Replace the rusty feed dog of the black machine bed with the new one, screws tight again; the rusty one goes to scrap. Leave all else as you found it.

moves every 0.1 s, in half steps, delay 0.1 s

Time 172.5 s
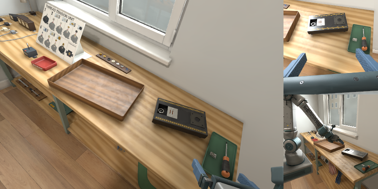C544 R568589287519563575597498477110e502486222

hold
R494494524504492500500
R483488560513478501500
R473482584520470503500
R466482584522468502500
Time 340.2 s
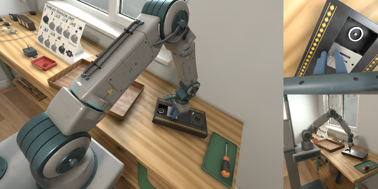C544 R572651377500600501467499594016e520526350

R500500500500390500500
R500500500500390500500
R500498500500390500500e523496472
R500498500500390500500
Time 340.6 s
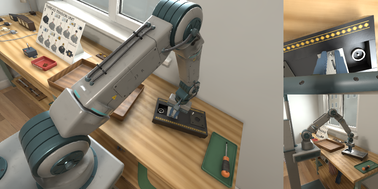C544 R572651377500600501406500533016e526525343

R500500500500388500500
R500502500500388500500
R500500500500390500500
R500500500500390500500
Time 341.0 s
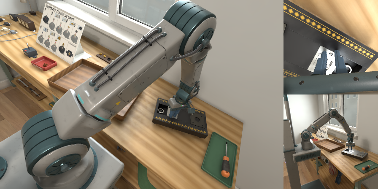C544 R572651377500600500411501455016e531525337

R499500498500390500500
R499500498500390500500
R498500501500390500500
R500500500500390500500
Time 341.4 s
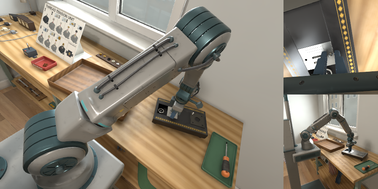C544 R572651377501600500469500405016e537526330

R500500500500396500500
R500500500502434499500
R500500500501474502500
hold
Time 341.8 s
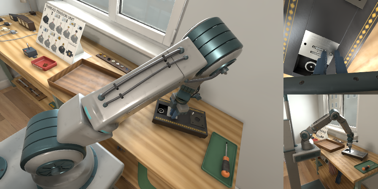C544 R572651377501600501528501404016e541528324

R500500500500500500500
hold
hold
R500500500500502500484
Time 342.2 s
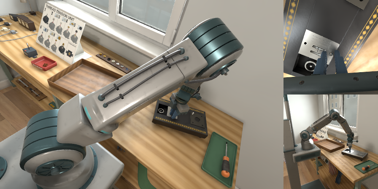C544 R572651377500600501529500404016e542528323

hold
R500500500500500500500
hold
R500500500500506500500
R500500500500544500500
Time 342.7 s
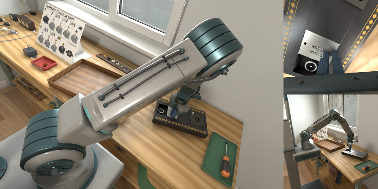C544 R572651377500600501528500404007e542528323

R500500500500586500500
R500500500500608500500e470486538
R500500500500610500500
R500500500500610500500
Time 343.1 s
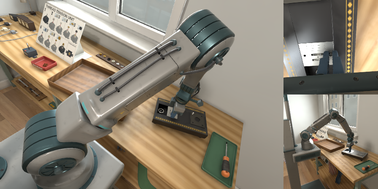C544 R572651377500600501469501405007e538527328

R500500500500610500500
R500500500500612500500
R500500500498612501500
R500500500498610501500
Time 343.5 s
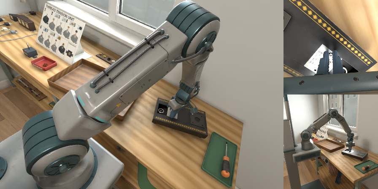C544 R572651377501600501410501456007e532525335

R500500500500610500500
R500500500500610500500
R500500500500610500500
R500500500500610500500
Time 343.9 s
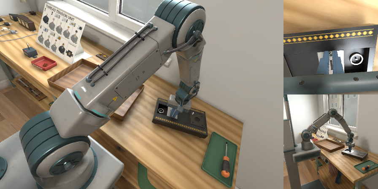C544 R572651377500600501406500533007e527525342

R500500500500612500500
R500500500500612500500
R500500500500610500500
R500500500500610500500
